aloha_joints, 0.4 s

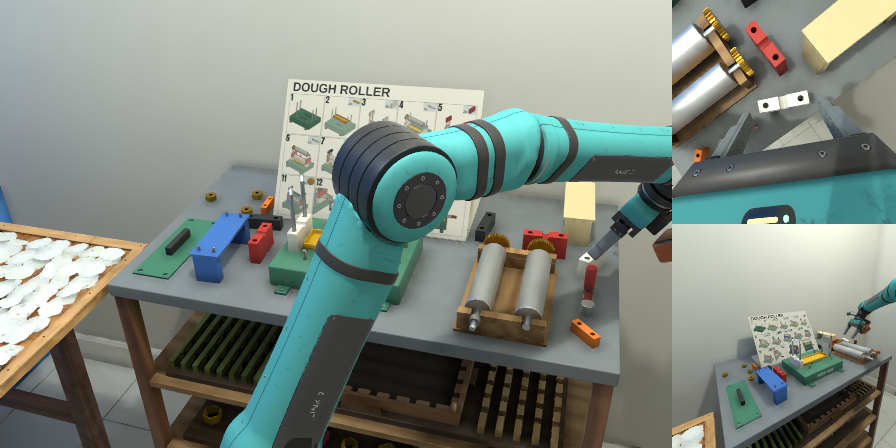R joints 65 22 83 28 86 65, 484 -652 72, 35 36 -86, 72 -70 0, 90. Base. Camera -545 -185 737, 86 1 -50, -2 -100 -5
[1.131, 0.387, 1.455, 0.492, 1.509, 1.129, 0.82, 0.000, 0.000, 0.000]

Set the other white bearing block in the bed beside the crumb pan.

[1.127, 0.384, 1.463, 0.487, 1.497, 1.134, 0.82, 0.000, 0.000, 0.000]
